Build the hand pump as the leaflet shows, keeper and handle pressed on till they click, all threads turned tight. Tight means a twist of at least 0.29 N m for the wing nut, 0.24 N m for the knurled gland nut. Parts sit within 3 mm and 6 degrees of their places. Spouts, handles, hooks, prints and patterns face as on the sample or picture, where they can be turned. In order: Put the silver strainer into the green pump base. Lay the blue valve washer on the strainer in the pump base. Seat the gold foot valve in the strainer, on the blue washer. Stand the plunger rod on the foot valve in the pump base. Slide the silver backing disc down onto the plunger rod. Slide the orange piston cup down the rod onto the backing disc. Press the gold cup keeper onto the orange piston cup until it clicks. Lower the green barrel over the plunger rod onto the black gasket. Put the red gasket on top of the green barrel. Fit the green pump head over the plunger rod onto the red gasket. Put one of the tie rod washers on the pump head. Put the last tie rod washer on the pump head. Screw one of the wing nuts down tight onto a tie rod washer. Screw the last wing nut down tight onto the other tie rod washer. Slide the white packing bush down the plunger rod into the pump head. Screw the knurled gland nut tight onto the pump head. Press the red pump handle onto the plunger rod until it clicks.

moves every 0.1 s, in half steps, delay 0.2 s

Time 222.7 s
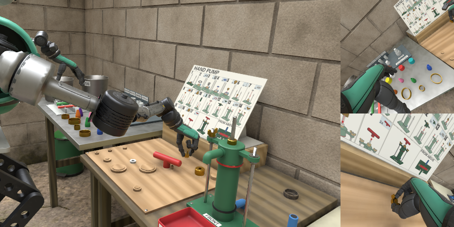C516 R524610514504600499597496525004t515532624i516559625m506544569r490540560l479540555e469549428 L390563575500600499419499441096t515512623i521394624m504394625r488393622l472396602e299558547

R533412438499496502500
R535418432500494500500m500500497l500501498
R536420431500492500500m500501498r499501499e514464436
R537424429499492502500e510462439
R538424427500492500500
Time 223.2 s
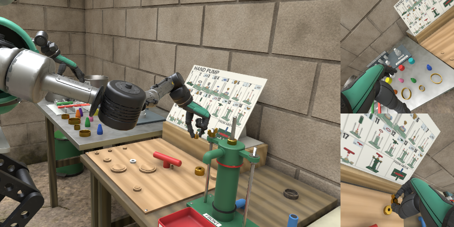C516 R531585500504600499596496527004t515532624i516559625m506544565r491541557l479541552e474540414 L390563575500600500419500441096t515512623i521394624m504394625r488393622l472396602e299558547

R537426424500490500500m500500499r500502499
R535430423500490500500
R535432421500490500500
R534432418500490500500
R534436418499490502500
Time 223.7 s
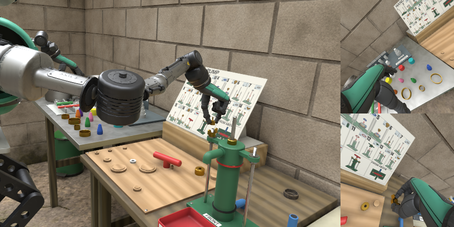C516 R541565480504600500593496536005t515532624i516559625m506545563r490543556l478541551e475532397 L390563575500600500419500441096t515512623i521394624m504394625r488393622l472396602e299558547

R533438415499492502500
R531440411500492500500e489474459
R529448406500492500500e486476457
R528456403500494500500e483480458
R524470398500496500500
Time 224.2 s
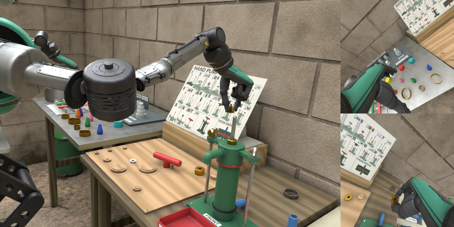C516 R550548457503600500590497544005t515532624i516559625m506545562r490543556l478541551e473525385 L390563575500600500419500441096t515512623i521394624m504394625r488393622l472396602e299558547

R519486395500496500500
R512510396
R505530399
R499544414
R497550433
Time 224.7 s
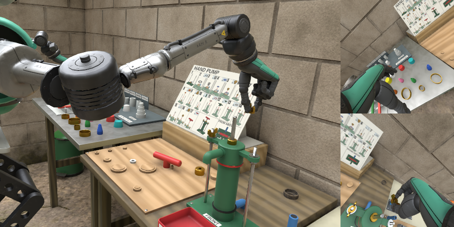C516 R556543429503600500588497548005t515532624i516559625m506545562r490543556l478541551e467522372 L390563575500600499419500441096t515512623i521394624m504394625r488393622l472396602e299558547

R499548462
R500538488
R500522500
hold
hold
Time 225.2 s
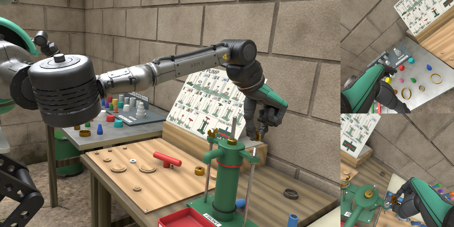C516 R556555414503600500588497548005t515532624i516559625m506545562r490543556l478541551e461522363 L390563575500600500419500441096t515512623i521394624m504394625r488393622l472396602e299558547

hold
R502506501502500501500
R502514501504500505500
R502516501t503515496i502488496
R501514498
R500516500
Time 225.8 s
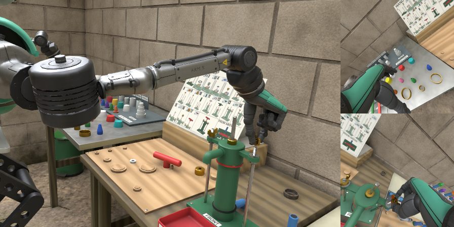C516 R556557415502600501588498548005t515532624i516559625m506545562r490543556l478541551e461523363 L390563575500600500419500441096t515512623i521394624m504394625r488393622l472396602e299558547

R500516500
R500516500
R500516500500502500500
R500510500500514500500
R500504500500528500500
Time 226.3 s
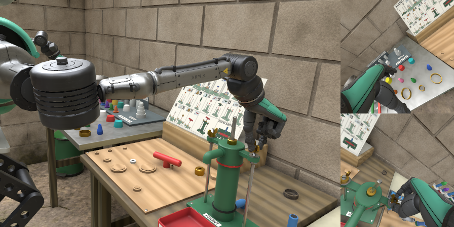C516 R556562415501600502588498548004t515532624i516560625m506545562r490543556l478541551e461524363 L390563575500600500419500441096t515512623i521394624m504394625r488393622l472396602e299558547

R500504500500534500500
R500502500499536502500
R500502500499536502500
R500504500500534500500
R500502500500534500500
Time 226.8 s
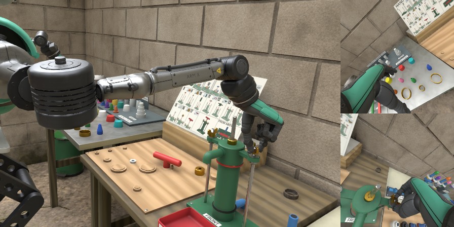C516 R556563415502600502597498526004t514532624i516559625m506545562r490543556l478541551e460524363 L390563575500600500419500441096t515512623i521394624m504394625r488393622l472396602e299558547

R500502500499532502500
R502502501499522502500
Rt505514496
hold
hold
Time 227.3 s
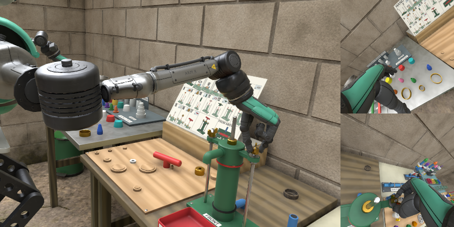C516 R556563415502600501600499498004t514532624i516559625m506545562r490543556l478541551e462525365 L390563575500600500419500441096t515512623i521394624m504394625r488393622l472396602e299558547

Rt503507498i501494498
R500500500t499500500i500500501
R498498499t500499500i500501500
R496496500497500501500t500499500i500501500
R493494500t501498500i500502499
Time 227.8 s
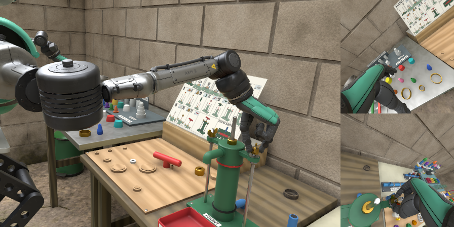C516 R556562415501600501600499497006t513531624i516561626m506545562r490543556l478541551e462525365 L390563575500600500419500441096t515512623i521394624m504394625r488393622l472396602e299558547

R490492501499500502500t500497500
R491490499499500502500t501492500i500508499m500499504r500498504l500500502
R490492497497500501500t501490500i499511499l500499503
R486496480i499511499m500500507r500498507l501498506
R481498466i500505500m500500506r500500504l500499504
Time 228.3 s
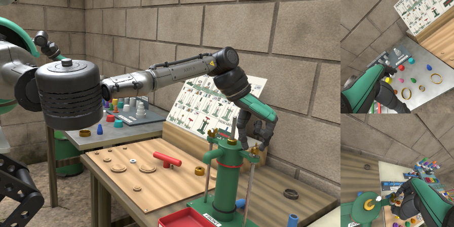C516 R554561415500600499600500497016t514525624i516569625m506544565r490542558l478541552e462524365 L390563575500600500419500441096t515512623i521394624m504394625r488393622l472396602e299558547

R465500473i500500501m500500506r500500504l500500503
R453500493i500498501m500500504l500500502
R457500522i500498500r500500502
R471500541r500500502l500500501
R496500551i501495499m500500501l500500501
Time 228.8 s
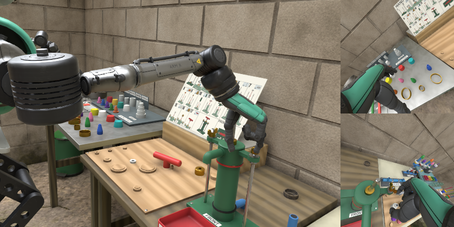C516 R546561410501600499600499497026t514519624i514578626m506544573r490541564l478540558e455521357 L390563575500600500419500441096t515512623i521394624m504394625r488393622l472396602e299558547

R519500548i501495500r500499501
R539500532i501496500
R551502509e528510535
R546502480i500503500l501499501
R531500458i500505501
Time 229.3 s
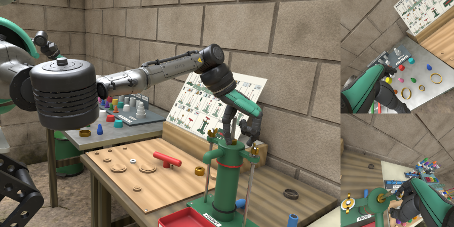C516 R549561420500600499600500497022t515519624i515569625m506544574r490540566l478540559e461524363 L389563575500600500419500441096t515512623i521394624m504394625r488393622l472396602e299558547

R505500447500500500500i500506501
R481500450i499506501
R461500468i499505500
R449500491i498501500
R459500518
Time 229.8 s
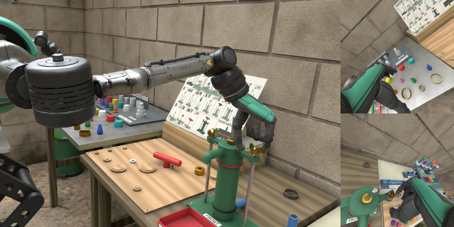C516 R551561410500600499600500497025t515519624i516577626m506544574r490540566l479539560e459522362 L390563575500600499419499441096t515512623i521394624m504394625r488393622l472396602e299558547

R477500535i499495500
R489500531i501493499
Ri502493499
hold
Ri502494500
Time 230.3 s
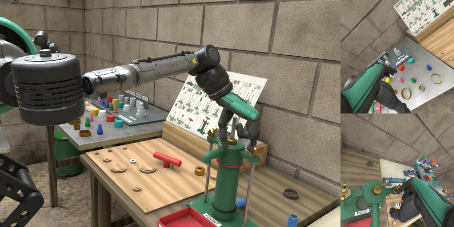C516 R544561414500600498600500497026t515519624i513578625m506544574r490540566l479539560e456521358 L390563575500600500419500441096t515512623i521394624m504394625r488393622l472396602e299558547

R500498504
R505498519
R511498537
R526500536
R542502520i501501500
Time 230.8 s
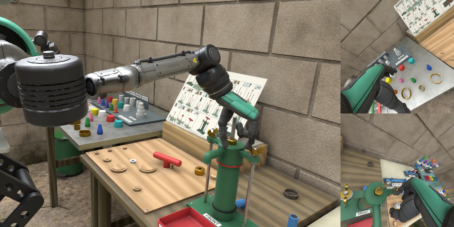C516 R545561416500600499600500497023t515519624i515571625m506544574r490540566l479539560e457521359 L390563575500600500419500441096t515512623i521394624m504394625r488393622l472396602e299558547

R546502492i500504501
R540500468i500506501
R516500452i499507501
R493500448i499507501
R470500460i498507500
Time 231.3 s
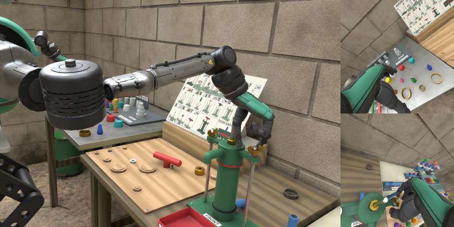C516 R554561416500600499600500498022t515520624i516570625m506544574r490540566l479539560e463525366 L390563576500600499419499441096t515512623i521394624m504394625r488393622l472396602e299558547

R453500477
R451500504
R459500527i499496500
R479500544i500494500
R502500552i501492500
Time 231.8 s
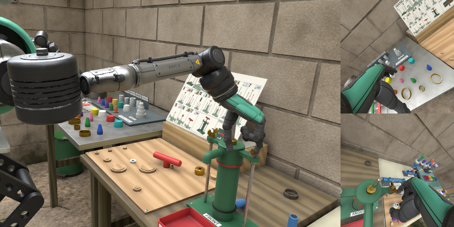C516 R545561411501600499600499497028t515520624i514581625m506544574r490540566l479539560e455520357 L390563575500600500419500441096t515512623i521394624m504394625r488393622l472396602e299558547

R525500545i502492500
R543500530i502493500
R547500502
R544502477i501502500
R525502457i500505500
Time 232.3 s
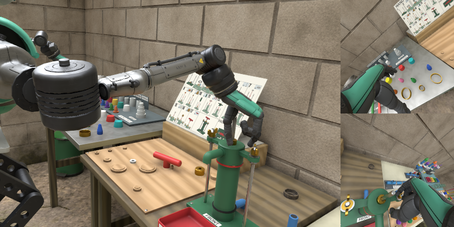C516 R550561420500600499600500497022t515519624i515569625m506544574r490540566l479539560e461524364 L389563575500600500419500441096t515512623i521394624m504394625r488393622l472396602e299558547

R502502448i499506500
R479500453i499507501
R459500467
R450500494i499501500
R452500519
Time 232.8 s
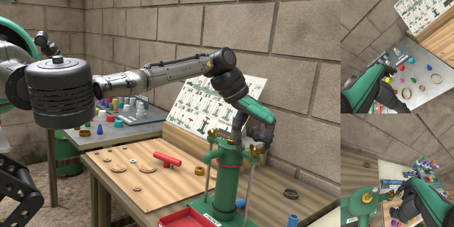C516 R551562410500600499600500498025t515520624i516577626m506544574r490540566l479539560e459523362 L390563575500600499419499441096t515512623i521394624m504394625r488393622l472396602e299558547

R471500539i499496500
R491500551i500494500
R516500548i501493500
R537500535i502493499e533516538
R549500512
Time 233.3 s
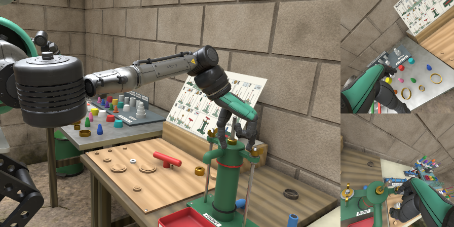C516 R544562417500600498600500497025t515519624i514576626m506544574r490540566l479539560e457522359 L390563575500600500419500441096t515512623i521394624m504394625r488393622l472396602e299558547

R549500487
R533502464i500504501
R511502449i499506501
R485500450i499506501
R465500461i499506501
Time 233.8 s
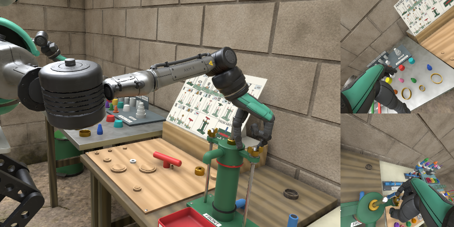C516 R554562416500600499600500498022t515519624i516569625m506544574r490540566l479539560e462524366 L390563576500600500419500441096t515512623i521394624m504394625r488393622l472396602e299558547

R457500487i499502500
R458500513
R472500521
Ri500494500
Ri501493500
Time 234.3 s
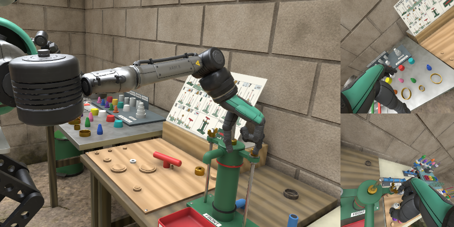C516 R546562411501600498600499497027t515519624i514580626m506544574r490540566l479539560e456521358 L390563575500600500419500441096t515512623i521394624m504394625r488393622l472396602e299558547

Ri501492500
hold
Ri502493499
Ri502493499
hold
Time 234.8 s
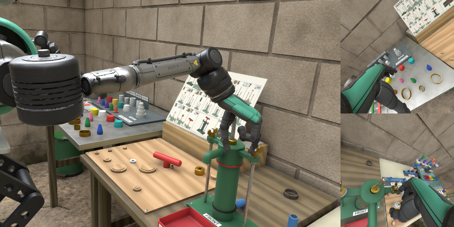C516 R545562412500600498600500497026t515519624i514576626m506544574r490540566l479539560e456521358 L390563575500600500419500441096t515512623i521394624m504394625r488393622l472396602e299558547

hold
hold
R498498503
R496498507
R496498511
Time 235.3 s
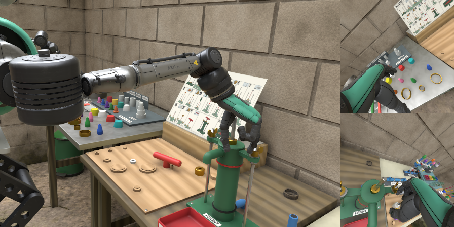C516 R545562412500600498600500497024t515519624i515573625m506544574r490540566l479539560e456521358 L390563575500600500419500441096t515512623i521394624m504394625r488393622l472396602e299558547

R496498514
R496498514i500497500
R498498515i500498500
R501498514
R503498515i501499500
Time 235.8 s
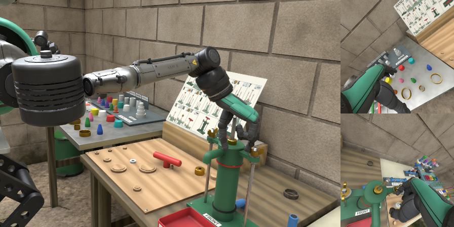C516 R544562414500600498600500497023t515519624i515572625m506544574r490540566l479539560e456521358 L390563575500600500419500441096t515512623i521394624m504394625r488393622l472396602e299558547

R505500515i501500500
R506500513i501501500
R507500511i500503500
R510500510
R511500509i500505501
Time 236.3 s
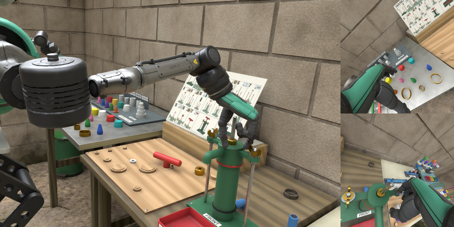C516 R545562418500600499600500497022t515519624i515570625m506544574r490540566l479539560e458522360 L390563575500600500419500441096t515512623i521394624m504394625r488393622l472396602e299558547

R512502507i500506501
R515502506i500507501
R500500500i500508501
Ri500510501
R501502498i500508501
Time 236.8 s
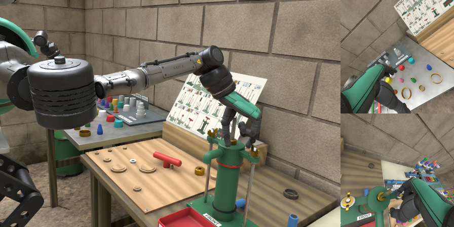C516 R547562419500600499600500497022t515520624i515570625m506544574r490540566l479539560e460524363 L389563575500600500419500441096t515512623i521394624m504394625r488393622l472396602e299558547

R503502499
hold
Ri499507500
hold
R503486499500502500500
R503466499500504500500t500502500i499503500
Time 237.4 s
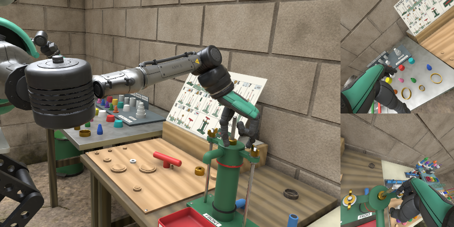C516 R546562419500600499600500497024t515520624i515574626m506544574r490540566l479539560e459523362 L389563575500600500419500441096t515512623i521394624m504394625r488393622l472396602e299558547

R504444498500512500500i500499500
R505430496500522500500t501508499i501489499m500500499r500500499l500501499
R515432495499530502500t501515497i502482497m500500497r500500497l500500497
R528442491499534502500t500501500i500498500m499500500r500500501l500500501
R540472486499534502500t500499500i500500501m500500501r500500501l500500501
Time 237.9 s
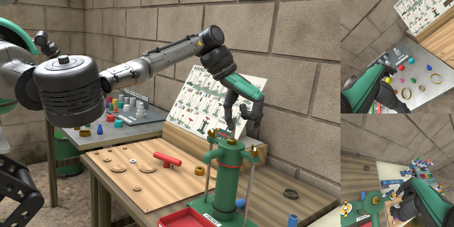C516 R547549418500600499599500485017t515525624i515570625m506544574r490540565l479539559e462523364 L390563575500600500419500441096t515512623i521394624m504394625r488393622l472396602e299558547

R549504482500534500500t500494501i499505501
R539536485500534500500t500497501m500500501
R519558490498534499500
R503568495498530499500
R494568499500524500500
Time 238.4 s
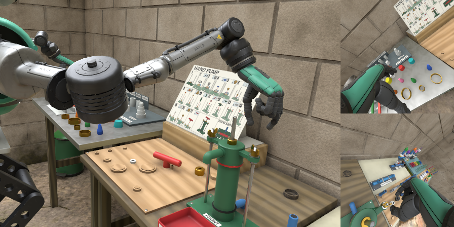C516 R557549415498600500589502454017t515525624i515569625m506544574r490540566l479539559e469524377 L390563575500600500419500441096t515512623i521394624m504394625r488393622l472396602e299558547

R493556500500516500500
R496542500
R498522499e497498494
hold
hold
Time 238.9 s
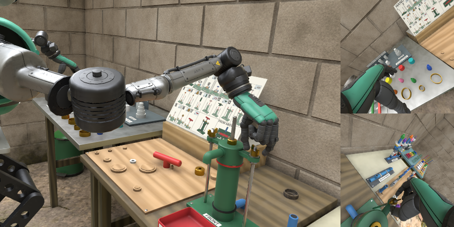C516 R556564415498600499581501441017t515524624i515569625m506544574r490540566l479539559e470529378 L390563575500600500419500441096t515512623i521394624m504394625r488393622l472396602e299558547

Rt500502500
Rt500506500i500496500
R500500500
Rt500505500
Ri500496500
Rt500503499i500498500
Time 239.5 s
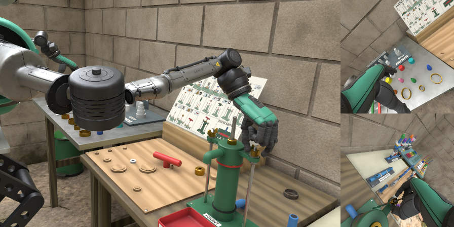C516 R556564415498600499581501441011t515529624i515567625m506544574r490540566l479539559e469528377 L390563575500600500419500441096t515512623i521394624m504394625r488393622l472396602e299558547

Rt501510497i501491498m500500497r500501498l500500498
Rt501517494i502485495r500500497l501500497
Rt502519493i503484494m500500497r500500497
Rt502520493i502484494m500500497r500500497l501501497
Rm500500497r500500497
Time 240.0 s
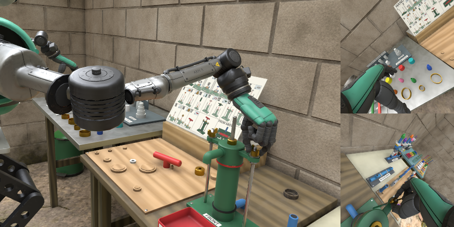C516 R556564415498600499581501441005t515532624i516560624m506544572r490541564l479539558e469528377 L390563575500600500419500441096t515512623i521394624m504394625r488393622l472396602e299558547

Rm500500497r500500497l500500498
Rt502518494i502487495m500500497r500500497l500500498
R501498498500502500500t502515496i502490497m500500497l500500498
R499498497500512500500t502514496i501492497m500500497r500501497l500501498
R499498497498524499500t502512497i501493498m500500497l500501498
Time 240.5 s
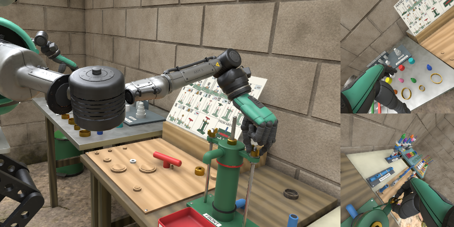C516 R556564415498600499581501441004t515532624i516560624m506544568r490540560l479540554e469528377 L390563575500600500419500441096t515512623i521394624m504394625r488393622l472396602e299558547

R499498497499532497500t502510497i501494498
R499498497502534497500t502509498i501495499m500501498r499501499l500501499
R499498497505532496500t502508498i500496499
R498498499505532496500r499501499
R498498499503532495500t503507498i500498499r500501499
